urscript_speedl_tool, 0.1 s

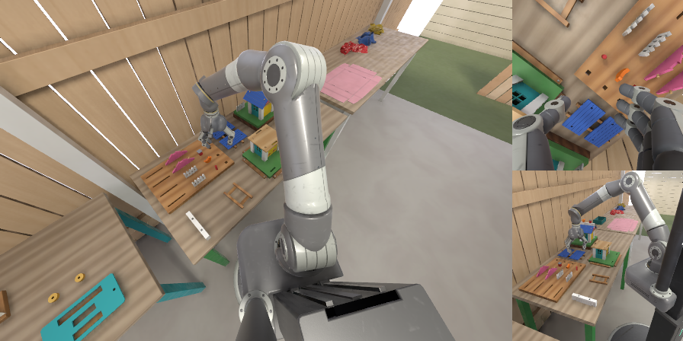R -192 647 589, -5 100 4, -100 -5 6, 81, tips 0 -60 176, 30 45 178, 0 44 178, -30 44 178. Base. Camera 812, 0 84 54, 100 0 0

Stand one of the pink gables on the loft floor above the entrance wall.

speedl(in_tool([0.096, 0.227, 0.054, -0.03, -0.07, 0.82]), a=5)
rq_move(155)
set_thumb([0.000, 0.029, 0.004])
set_index([0.000, -0.036, 0.000])
set_middle([0.000, -0.036, 0.000])
set_ring([0.000, -0.036, 0.000])
set_base([0.000, 0.000, 0.00])
